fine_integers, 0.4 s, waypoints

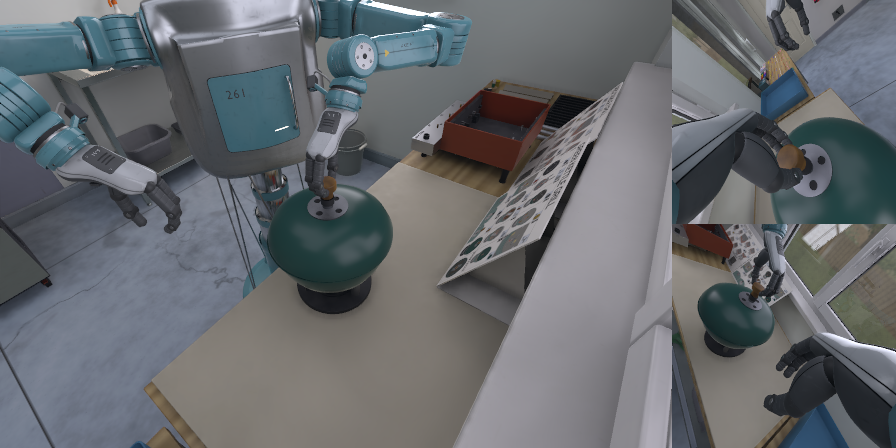R 480 -240 1142, -1 0 -100, 52 85 0, 39, tips 15 20 125, 24 73 125, 6 74 125. L 455 60 1104, 0 1 -100, -69 72 0, 31, tips 16 -24 124, 24 -71 125, 6 -70 125. Base. Camera 962 -100 1492, -69 24 -68, 37 93 -5
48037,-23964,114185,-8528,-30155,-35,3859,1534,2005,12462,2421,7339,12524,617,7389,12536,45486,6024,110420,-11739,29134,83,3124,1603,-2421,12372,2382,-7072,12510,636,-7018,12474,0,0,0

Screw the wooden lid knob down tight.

48125,-24028,114125,-8544,-30279,-3,3851,1548,2056,12462,2418,7345,12522,614,7395,12532,45746,6136,110420,560,31409,13,1664,1590,-3754,12084,2272,-6164,12331,621,-6201,12244,-28,40,4
